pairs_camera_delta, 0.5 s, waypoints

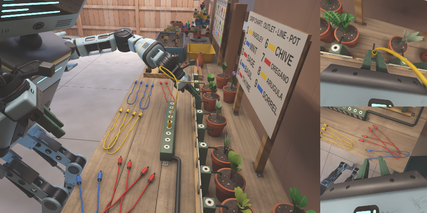R -249 53 505, 40 67 63, 46 45 -77, 27. L 173 -51 966, 70 66 28, -12 50 -86, 14. Base. Camera 1370, 2 -86 -50

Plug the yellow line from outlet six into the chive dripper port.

R: position x=+0 y=+0 z=+0 | L: position x=-2 y=-2 z=-2 grip=+10 | base forward=+0 left=+0 turn_left=+0.0
